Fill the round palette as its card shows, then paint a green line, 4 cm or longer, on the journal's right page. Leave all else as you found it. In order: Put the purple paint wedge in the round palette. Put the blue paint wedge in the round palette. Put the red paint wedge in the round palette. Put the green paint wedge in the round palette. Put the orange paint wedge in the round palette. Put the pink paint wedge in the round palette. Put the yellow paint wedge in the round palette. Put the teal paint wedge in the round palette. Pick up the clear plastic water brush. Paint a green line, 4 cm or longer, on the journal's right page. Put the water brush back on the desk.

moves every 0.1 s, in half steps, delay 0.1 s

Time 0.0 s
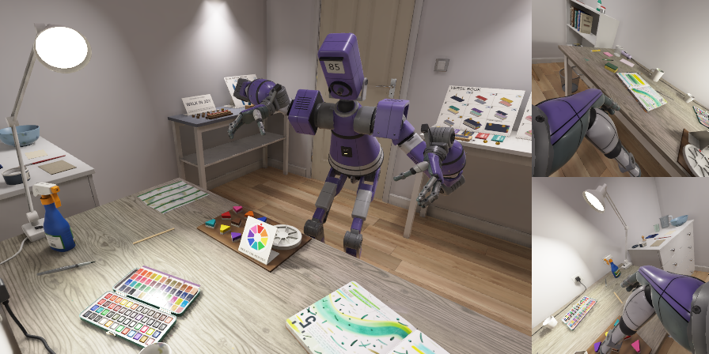C524 R483575512490556418401500512096t515488623i521606624m504606625r487607622e477552613 L611606459422562492475482595096t515512623i521394624m504394625r487393622e680628521

hold
Rm500498500
Ri498500500m500481499r500489501
Ri496500500m500456485r500458494
Ri495500500m502444462r502436467
Ri496500500m502457456r503447447
Rm502480467r502475456
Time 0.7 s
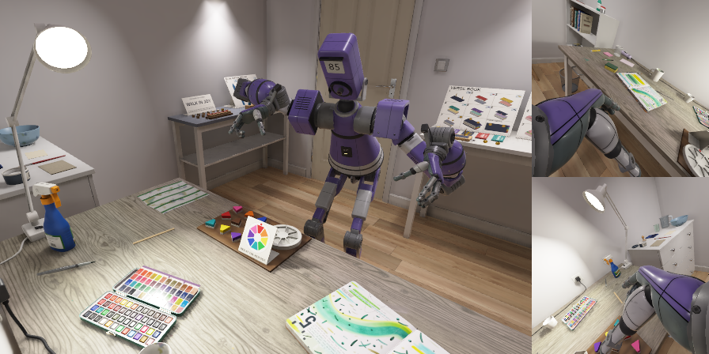C524 R483575512490556418401500512072t515488623i516605624m506546586r490540582e477552613 L611606459422562492475482595096t515512623i521394624m504394625r487393622e680628521

Rr501495477
Rm500498493r500499493
Rm500500495r500500495
R500496500r500501496e504488503 L500496500
R502484500e513460509 L500484500e504482501
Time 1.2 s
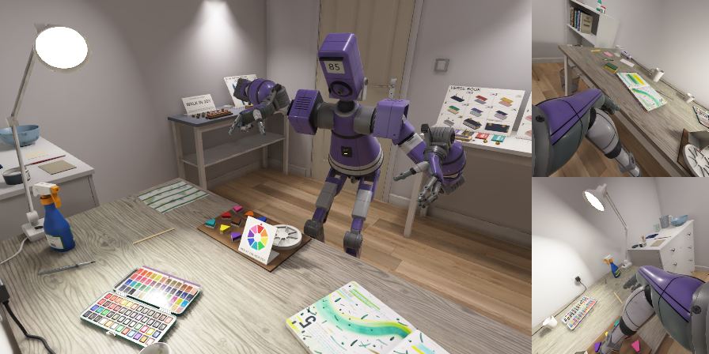C524 R483574512490556418401500512072t515488623i515605624m506543574r490540567e477551613 L611605459422562492475482595096t515512623i521394624m504394625r487393622e680628521

R502468502e518434512 L500470500e508466502
R502456502e522422512 L502458502e508454502
R500446500e524418511 L500448502e509448498
R500446500500500500500e524422511 L500446500500500500500e507448495
R500456500e519434508 L500454498e504454499
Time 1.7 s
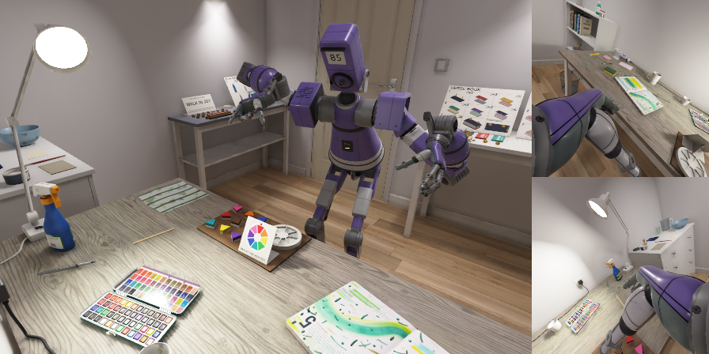C524 R484561512490556417401500512072t515488623i515605624m506543574r490540566e483531616 L611592459422562491476482595096t515512623i521394624m504394625r487393622e682615520

R500458500e515440505 L500458500e504458501
R500458500e515440505 L500458500e504458501
R500462500e516444503 L500462500e504460503
R500458500e516442503 L500458498e504458503
R500458500e516440503 L500458500e502458502
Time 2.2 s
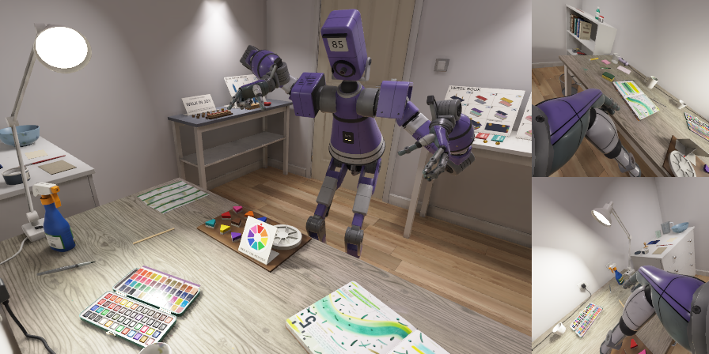C524 R484549512490556417401500512072t515488623i515605624m506543574r490540566e487515617 L611581459422562491476482595096t515512623i521394624m504394625r487393622e683603520

R500456500e520434504 L500456500e504454501
R500462500e518438501 L500462500e504458503
R500472500e515444497 L500472500e502466511
R498490498e511460494 Le500480510
Re507482495
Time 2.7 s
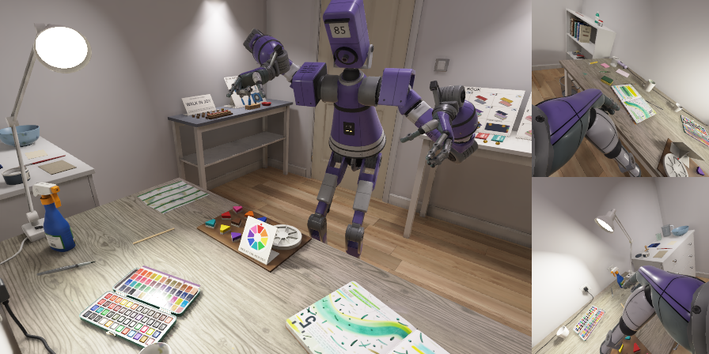C524 R483542512490556417401500512072t515488623i515605624m506543574r490540566e491500617 L611573459422562492475482595096t515512623i521394624m504394625r487393622e683593521

R500502500
L500498500
hold
hold
B504501498
B514503493
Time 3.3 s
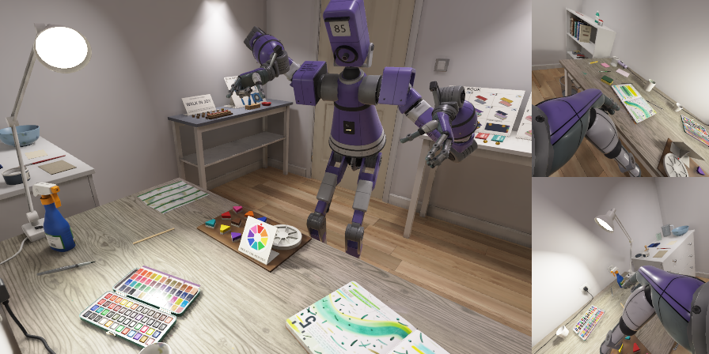C524 R483542512490556418401500512072t515488623i515605624m506543574r490540566e492499617 L611574459422562492476482595096t515512623i521394624m504394625r487393622e683594521

L499500496 B528505486
B541508480
B550510475
B557511472
B560511470
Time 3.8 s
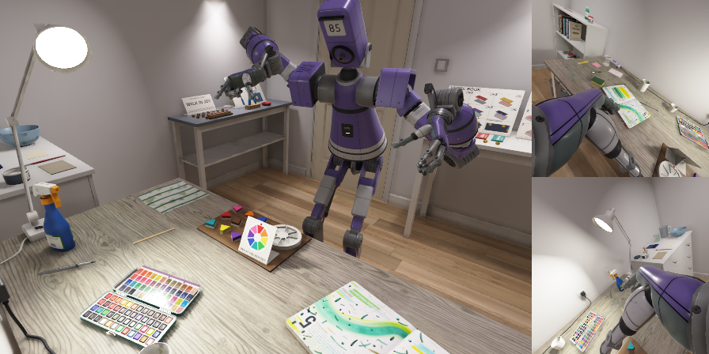C524 R470542502485556418402500519072t515488623i515605624m506543574r490540566e485499604 L594574440422562497482482597096t515512623i521394624m504394625r487393622e668593493

B558510471
B554510473
B546509477
B536507482
B524504488
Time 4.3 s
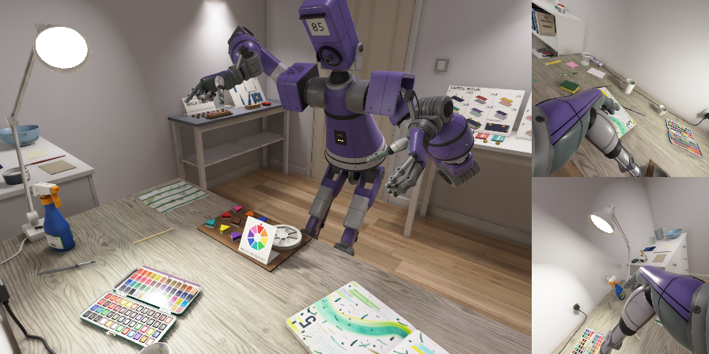C524 R448543487476556421404500529072t515488623i515605624m506543574r490540566e475499589 L564574412422562506493482598096t515512623i521394624m504394625r487393622e647593461

B510502495
R503496507500500500500
hold
hold
hold
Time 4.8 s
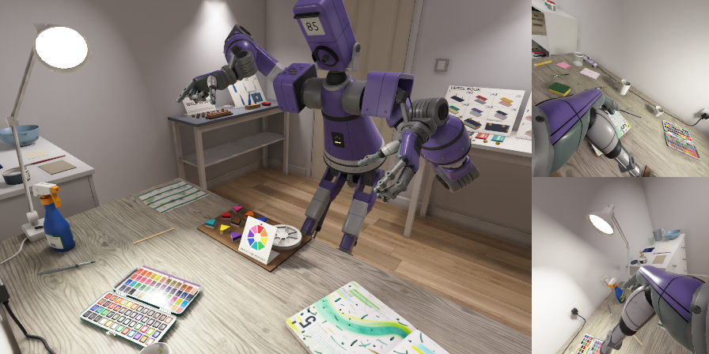C524 R447542487475556421405501530072t515488623i515605624m506543574r490540566e474499588 L562574411422562506493482598096t515512623i521394624m504394625r487393622e645593459

hold
hold
hold
hold
R500504502497502495500
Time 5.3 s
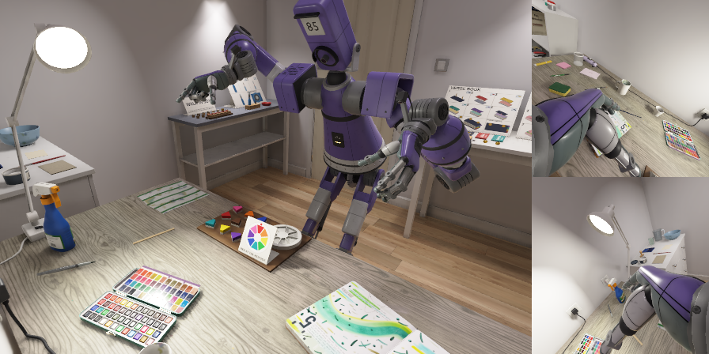C524 R446542486475556421405500530072t515488623i515605624m506543574r490540566e474499588 L562574410422562506493482598096t515512623i521394624m504394625r487393622e644593459

R498510508493504484500e500506512
R497518514487504473500e500508522
R498522520481508464500e498514532
R502528523475510452500e498520540
R506532522467514441500e497528546
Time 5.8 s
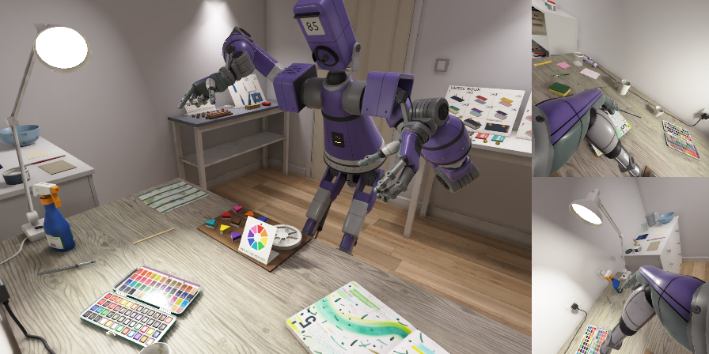C524 R446546489484551415409526533072t515488623i515605624m506543574r490540566e473502595 L562574410422562506493482598096t515512623i521394624m504394625r487393622e644593459

R512526521459516429500e498534553
R519522518451520417500e497542557
R522512510444522410500e497550557
R526500505436524400500e497560557
R522484500430528389500e496570554
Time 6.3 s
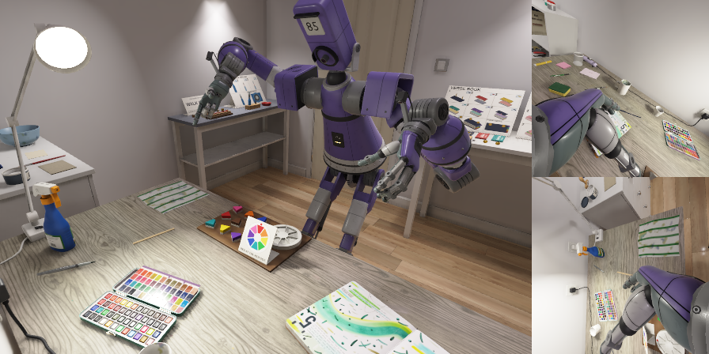C524 R451551493493515401461591516072t515488623i515605624m506543574r490540566e473515610 L562574410422562506494482598096t515512623i521394624m504394625r487393622e644593459

R517470497425530382500e493580546
R505458497422530375500e492590539
R488452500419528368500e492596529
R471452505419526362500e492600519
R456464508421524359500e487606504
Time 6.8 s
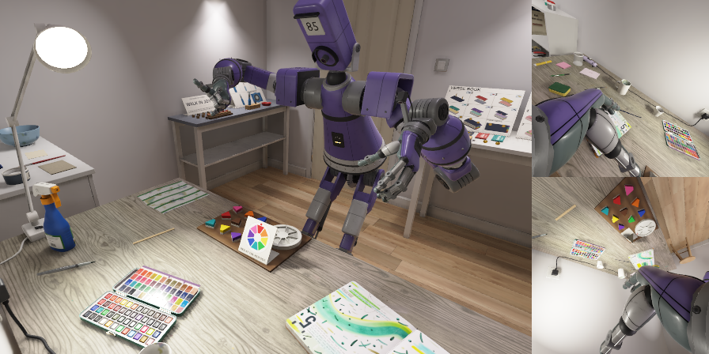C524 R450539494452474416563556446072t515488623i515605624m506543574r490540566e471538620 L562574410422562506494482598096t515512623i521394624m504394625r487393622e644594459

R446486506426522357500e488608490
R441512501428520354500e487608473
R445540491433516353500e487602463
R461562478443514361500e487586453
R481586464453512361500e487582440
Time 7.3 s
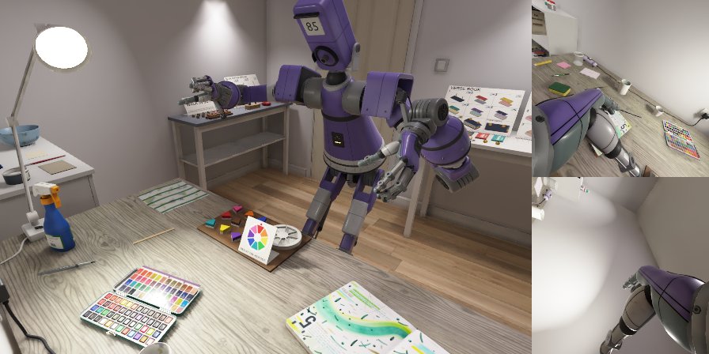C524 R435543494426519435533426441072t515488623i515605624m506543574r490540566e467565612 L562574410422562506493482598096t515512623i521394624m504394625r487393622e644593459

R507600451468508372500e488570435
R534608441477506377500e489560429
R556604440487504389500e492548427
R576598441497502400500e494540427
R587584448506500414500e495530430
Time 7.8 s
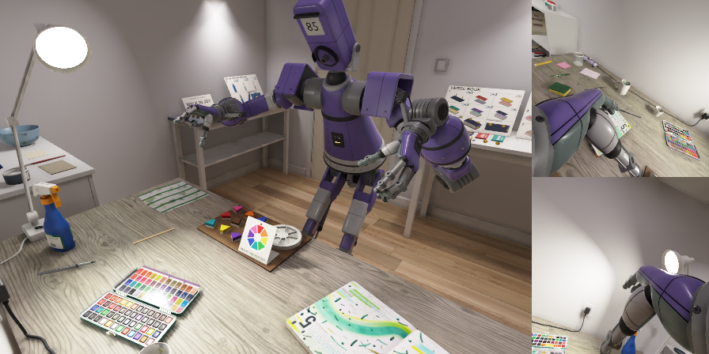C524 R445572479475566429436434461072t515488623i515605624m506543574r490540566e465581593 L562574410422562506493482598096t515512623i521394624m504394625r487393622e644593459

R594574457512500427500e494520434
R592562467516498440500e497514440
R586548476518496450500e498510449
R572536485517498463500e498504457
R556528493515498472500e498502469
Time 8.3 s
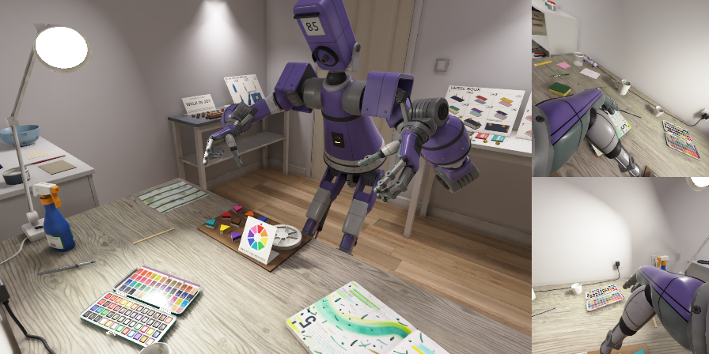C524 R471590470520576438411488456072t515488623i515605624m506543574r490540566e464585578 L562574410422562506493482598096t515512623i521394624m504394625r487393622e644593459

R540518495510498481500e500502478
R519508498506498491500
hold
R500500500
hold
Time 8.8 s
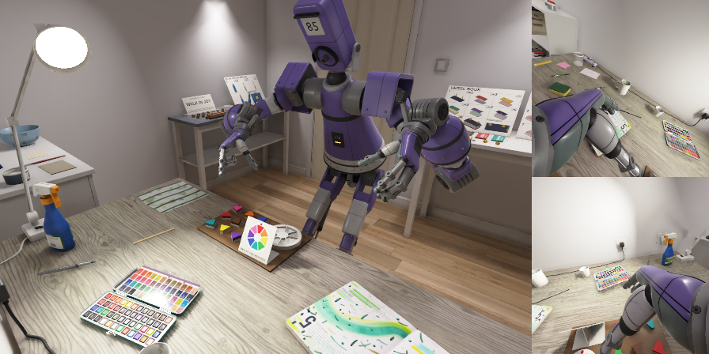C524 R478593469530577443411501455072t515488623i515605624m506543574r490540566e464585574 L562574410422562506493482598096t515512623i521394624m504394625r487393622e644593459

hold
R500518502t500503501i500492502
R499538504t500509502i500486502
R497554507498502500500t500511501i500484498
R496566509t500511500i500488494
R497558507t500509498i500490487
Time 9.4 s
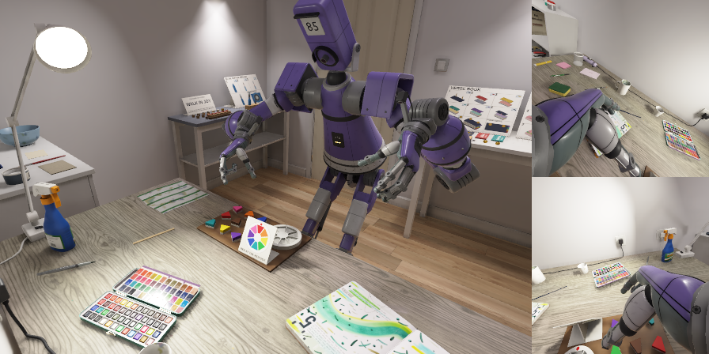C524 R478604470529576443410501455051t515499625i515587623m506543574r490540566e467590579 L562574410422562506493482598096t515512623i521394624m504394625r487393622e644593459

R497546504500500502500t500509493i501489485
R500524502t500512486i501490488
R500508502t500511484i500497494
Rt501510488i500498498
R500500500t500505498i501496499r500500499
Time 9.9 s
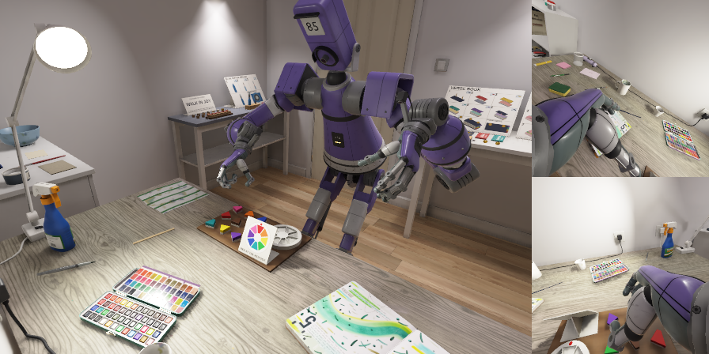C524 R477611471529576442411500455028t516517607i516576607m506543574r490540566e469592582 L562574410422562506493482598096t515512623i521394624m504394625r487393622e644593459

R500502498t500501499i500498500r501500500
R500514490506504503500t500502499i500499500r501500500e500502480
R500530480513508505500t500507496i500496499m500500498r500500498
R499548465523512508500t500501498i500501500m500500501r499500500
R498562457529514510500m500500501
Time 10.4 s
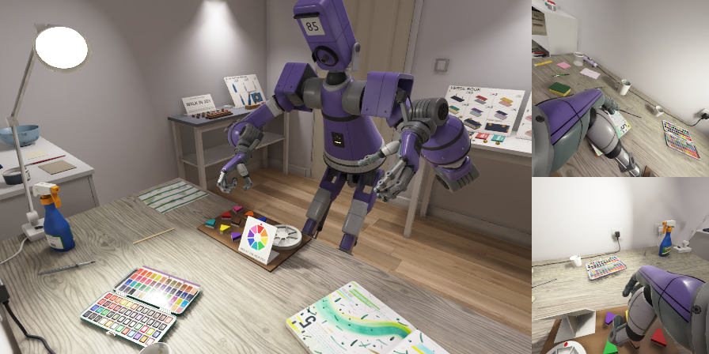C524 R477619466522584451408501462022t516521606i517572607m506543574r490540565e470594573 L562574410422562506493482598096t515512623i521394624m504394625r487393622e644593459

R499568451530514512500t500497501
R499570453530516512500
R498570455530516512500e532508408
R500568457528514512500e533502415
R500558469519510510500
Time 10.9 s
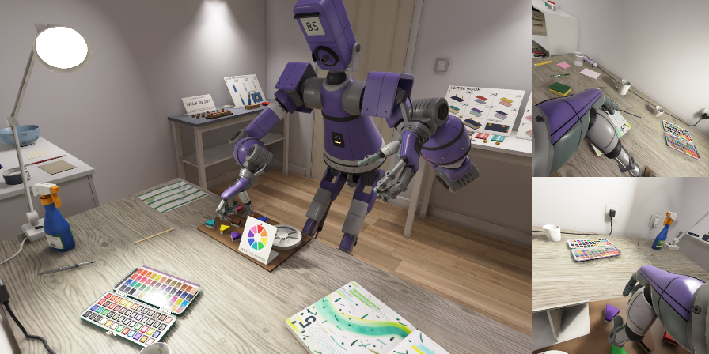C524 R476639454507596474403501475025t516519607i516575607m506543575r490540566e478598549 L562574410422562506493482598096t515512623i521394624m504394625r487393622e644593459

R500544488509504504500
R500526498
hold
hold
hold
R500518498t500502500i500498501
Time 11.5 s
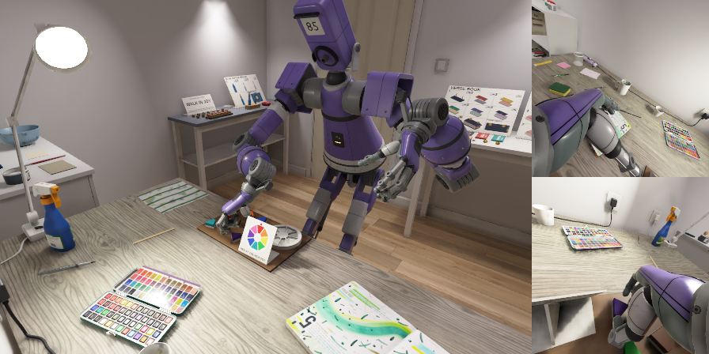C524 R476643454506597476403500475025t516519607i516575607m506543575r490540566e481600546 L562574410422562506493482598096t515512623i521394624m504394625r487393622e644593459

R498534498500502502500t501508500i501493501
R500526500t501506500i500499500
Rt500503499i500497499m500500498r500500499
Ri500496500m501500500r501500500
Rt500501500
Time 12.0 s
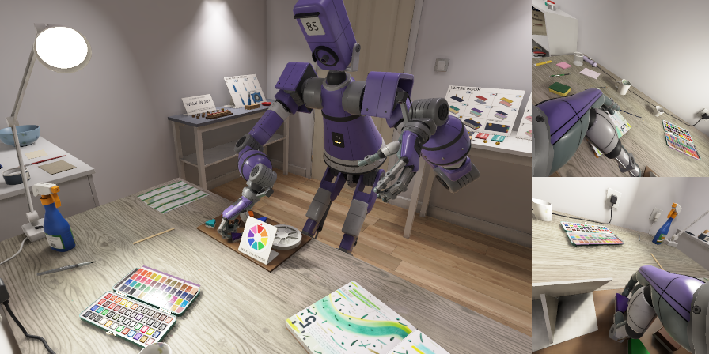C524 R476648453505597476403499476017t516524606i517570608m506543573r490540565e483601546 L562574410422562506493482598096t515512623i521394624m504394625r487393622e644593459

Rt501502500i501495500m500500501r500500501
R500496500t500499500i500499499
R500482500t500502499i500497498m500500499r500500499
R500464500500498500500t500504498i501495497m500500497r500500497
R509458506500488500500t501506498e480484508
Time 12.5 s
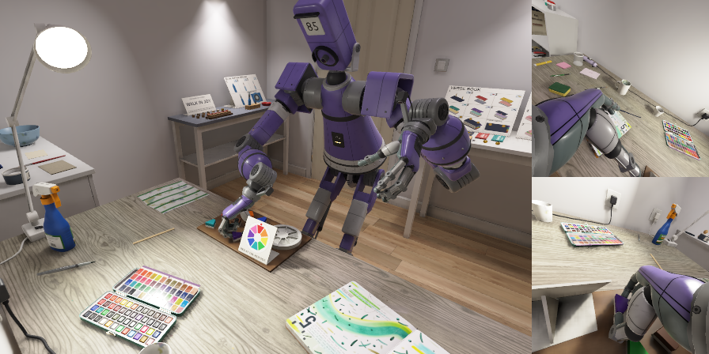C524 R476645453505597476403499476016t517524606i517567607m506543574r490540566e482600546 L562574410422562506493482598096t515512623i521394624m504394625r487393622e644593459

R522460512500476500500t501506498i501493498m500500497r500500497e474484519
R527476517500470500500m500500497r500500497e476490528
R531492518500466500500m500500497
R533500519500462498500t500505498m500500497r500500497
R533500519500462498500
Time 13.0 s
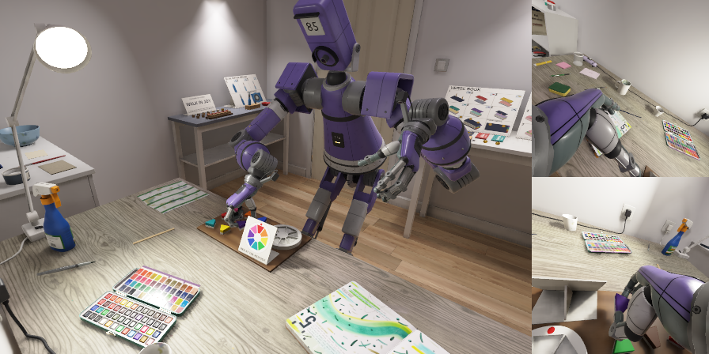C524 R484638458512597478414499449014t517526606i517567608m506544569r490540561e476598553 L562574410422562506494482598096t515512623i521394624m504394625r487393622e644594459

R533500519500462500500m500500497r500501497
R533500519500462500500
R533500519500462500500
R533500519500462498500t499505498m500500497r500501498e481482523
R533500519500464498500
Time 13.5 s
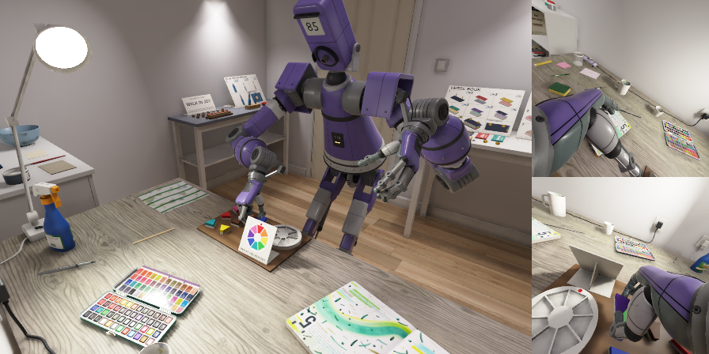C524 R493638463519597484437499422014t517526606i517567608m506544565r490541557e472595561 L562574410422562506493482598096t515512623i521394624m504394625r487393622e644594459

R531500518500462500500
R533502519500462500500m500501499r500501499
R533500517500464498500
R532500514500464498500
R531498510500462500500
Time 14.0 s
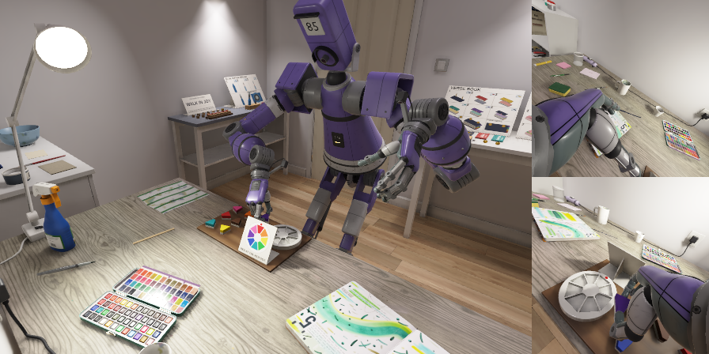C524 R502639468523597491465500406015t517526606i517567608m506544563r490543556e468592565 L562574410422562506493482598096t515512623i521394624m504394625r487393622e644594459

R529500506500462500500
R528500501498462500500
R526500493496462499500e489478482
R523500488496462497500
R520500481496464497500
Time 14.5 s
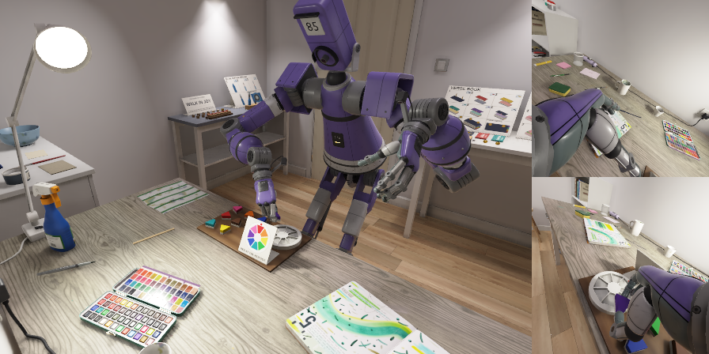C524 R510638468525597498504497400015t517526606i517567608m506545563r490543556e466586561 L562574410422562506493482598096t515512623i521394624m504394625r487393622e644594459

R521500477496464497500
R520500471496462499500
R517500467494464499500
R517500465494464497500
R515500466494464497500
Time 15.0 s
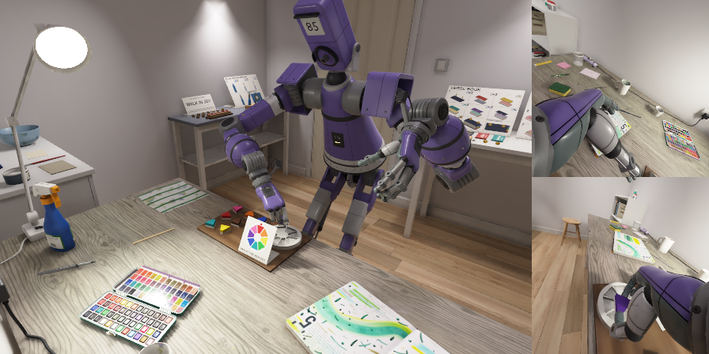C524 R515639461527596503534493406015t517526606i517567608m506545563r490543556e468584549 L562574410422562506493482598096t515512623i521394624m504394625r487393622e644593459

R515500464494462499500
R517500465494462499500
R517498463494464497500
R515500464494466497500
R512508472494470499500
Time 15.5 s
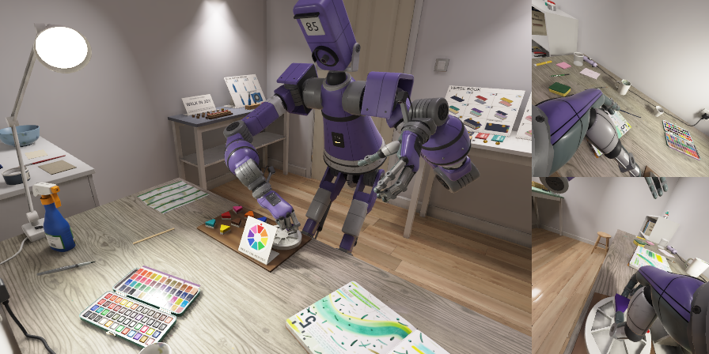C524 R519638451528596508564488424015t517526606i517567608m506545563r490543556e477586534 L562574410422562506493482598096t515512623i521394624m504394625r487393622e644593459

R510514478494476499500
R506510489
R503502496500496502500
R500500500
hold
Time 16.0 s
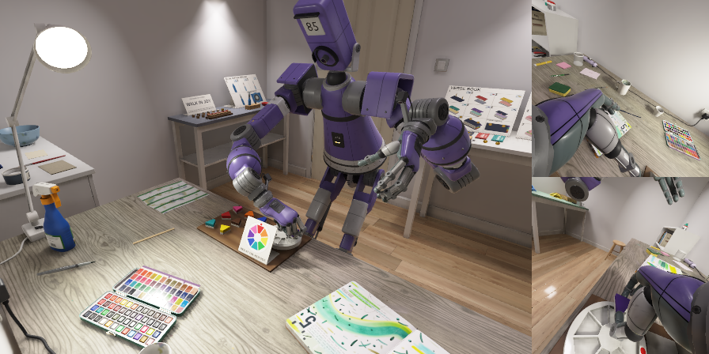C524 R521640447527596509574485435015t517526606i517567608m506545563r490543556e482586528 L562574410422562506493482598096t515512623i521394624m504394625r487393622e644593459

hold
hold
R498504502500500498500
R498510502
R500512502
R500512500
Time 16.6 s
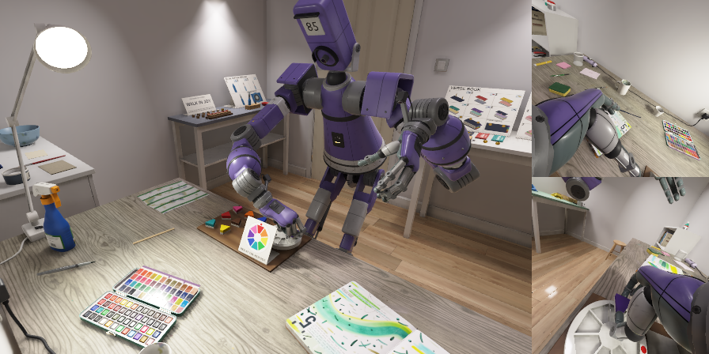C524 R521642448527596509574485435015t517526606i517567608m506545563r490543556e482587529 L562574410422562506493482598096t515512623i521394624m504394625r487393622e644594459

R500512500
R500510500
R498506502
R497502504
R495502505
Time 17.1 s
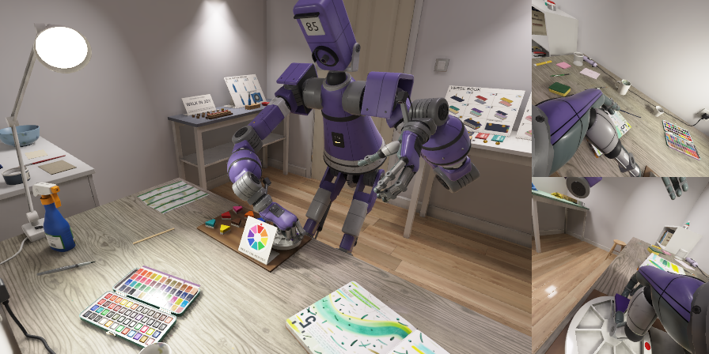C524 R521644448527596509574485435015t517526606i517567608m506545563r490543556e483588529 L562574410422562506493482598096t515512623i521394624m504394625r487393622e644594459

R493502505
R495502503502500502500
R498500502505500507500
R500502500510500510500
R502504498512500512500
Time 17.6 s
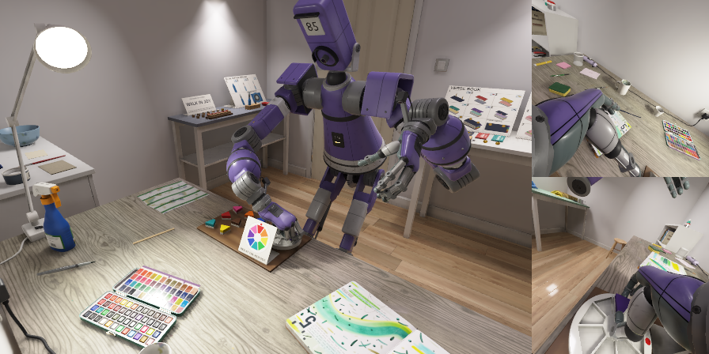C524 R519645449524596511575489434015t517526606i517567608m506545563r490543556e482587528 L562574410422562506493482598096t515512623i521394624m504394625r487393622e644593459

R502504498510500512500
R502502498506500509500
R500500498503500505500
hold
hold
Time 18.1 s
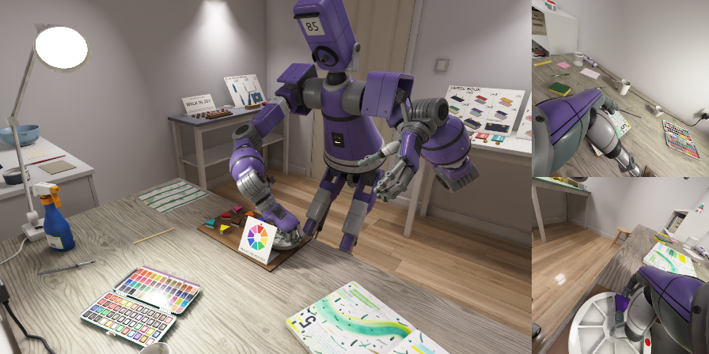C524 R520645449517597518575499434015t517526606i517567608m506545563r490543556e483585525 L562574410422562506493482598096t515512623i521394624m504394625r487393622e644593459

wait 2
R502500500
hold
R502500502e496494499
hold
R500500500
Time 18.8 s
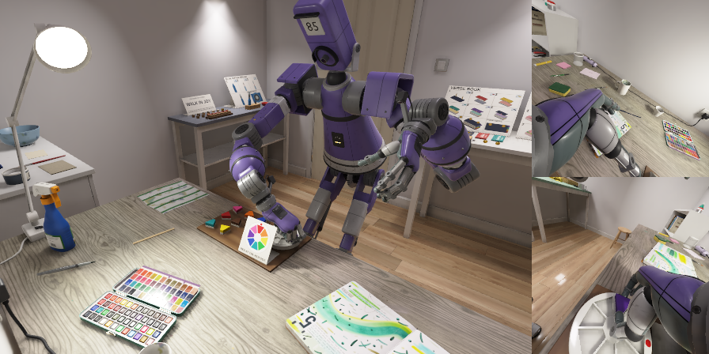C524 R520645449517597518575499434015t517526606i517567608m506545563r490543556e483584525 L562574410422562506493482598096t515512623i521394624m504394625r487393622e644593459

hold
Rt500503499i501496499
R500502500t500501500i500499500
Rt500499500i500501500
Rt500498500i500502500
Rt500497500i500502500
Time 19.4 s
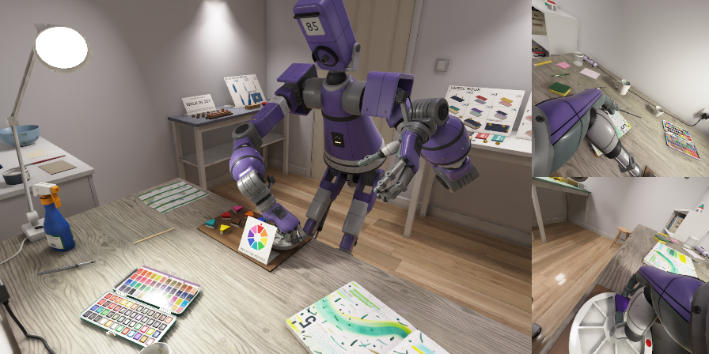C524 R520646449517597518575499434017t517525607i517569608m506545563r490543556e483584525 L562574410422562506493482598096t515512623i521394624m504394625r487393622e644593459

Rt500496500i500503500
R500490500502502500500t499494500i499506499m500499504r500499504
R498472502502504500500t499496500i499505499m500498507r500498506
R493468507500512502500t500498500m500498507r500498508
R487478516499524506500m500500506
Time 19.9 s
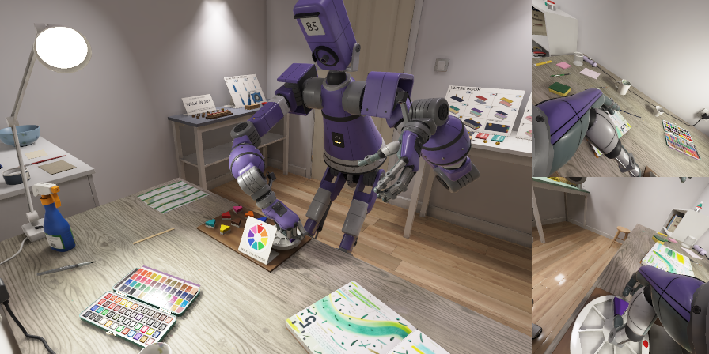C524 R519641450517597517570501429025t516519607i516575608m506542570r490541562e480582527 L562574410422562506493482598096t515512623i521394624m504394625r487393622e644593459

R483488523499532506500m500501505r500500504
R481496527497536506500
R481500525497536504500r500500502
R483500525497536504500e467488545
R483500525497536506500
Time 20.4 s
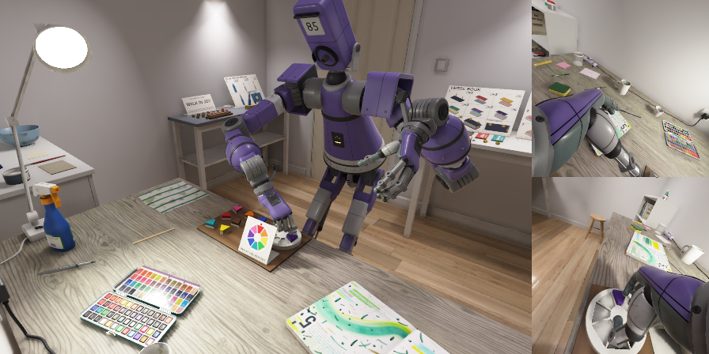C524 R514640456516598509543502410025t516519607i516575608m506544574r490540566e470580540 L562574410422562506494482598096t515512623i521394624m504394625r487393622e644594459

R483500525499536506500
R483500525499536504500
R481500525499536504500
R481500523499536506500
R483500523499536506500
